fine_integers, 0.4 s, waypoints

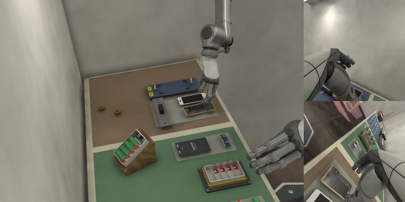R 279 -438 85, 31 -29 -91, 49 86 -10, 66, tips 12 9 134, 25 92 135, 6 92 135, -11 44 72. L 612 68 340, 53 -61 -59, -85 -35 -40, 104, tips 9 10 133, 25 -112 135, 7 -113 135, -11 -113 131. Base. Camera 1149 425 944, -48 -66 -58, -76 64 -10
27865,-43838,8493,6757,26582,-2898,6614,1186,949,13386,2543,9200,13543,643,9168,13531,-1068,4365,7161,61173,6775,33974,20660,-16986,13426,10370,877,987,13310,2490,-11247,13484,652,-11254,13531,-1135,-11317,13131,0,0,0

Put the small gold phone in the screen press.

27583,-43864,7093,6483,26782,-3115,6709,1133,937,13429,2544,9261,13545,647,9273,13530,-1066,4389,7134,61100,6802,34017,20631,-16986,13458,10370,877,986,13311,2493,-11248,13484,652,-11251,13532,-1135,-11317,13131,3,-36,3
